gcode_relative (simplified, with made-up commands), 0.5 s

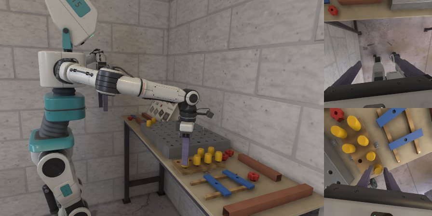R 444 -589 57, 0 0 -100, -64 -77 0, 43. L 269 100 157, 0 0 -100, 0 -100 0, 128. Base. Camera -25 -1230 424, 47 86 -19, 88 -47 3

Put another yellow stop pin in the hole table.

T1 G91 G1 X-0.4 Y-0.1 Z-6.4 A-0.4 B-0.2 C0.0 S3.0
